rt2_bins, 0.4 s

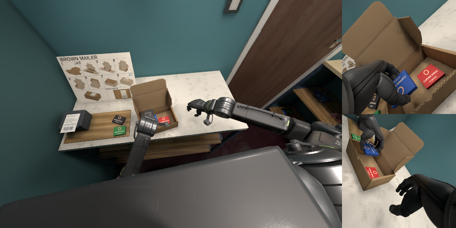R 418 -196 125, 11 8 -99, 83 54 14, 33, tips 13 17 104, 18 62 105, 4 62 105, -10 62 102, -24 64 92. L 430 32 96, 10 1 -99, -99 -3 -10, 49, tips 13 -8 104, 17 -70 105, 3 -70 105, -11 -70 103, -23 -67 92. Base. Camera 119 -16 668, 50 -9 -86, -19 -98 0

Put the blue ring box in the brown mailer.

0 128 128 128 128 128 128 152 128 128 128 128 128 128 128 128 128 128 128 128 128 128 128 132 130 85 128 140 129 145 128 128 128 128 128 128 128 128 128 128 128 128 128 128 128 128 128 128
